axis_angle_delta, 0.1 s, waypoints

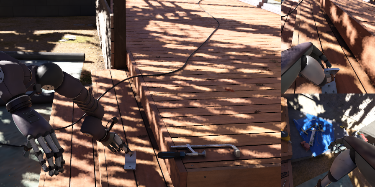R 674 59 395, 0 0 -100, 100 0 0, 114, tips 15 -24 137, 21 109 141, 4 109 141, -13 110 136, -28 111 118. L 410 759 59, 60 39 -69, 68 -71 19, 5, tips 15 -26 139, 15 -58 141, 7 -35 80, -9 -32 70, -22 -32 62. Camera 1505 -597 942, -57 75 -33, 79 61 1

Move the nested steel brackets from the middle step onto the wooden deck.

right position: 0.0 0.0 0.0; rotation: 0.68 -0.74 -0.02 0.1
left position: -1.4 -0.4 2.7; rotation: -0.07 -0.17 -0.98 0.2; gripper: 0.4; thumb: 0.0 0.0 0.0; index: 0.0 0.0 0.0; middle: 0.0 0.0 0.0; ring: 0.0 0.0 0.0; little: 0.0 0.0 0.0
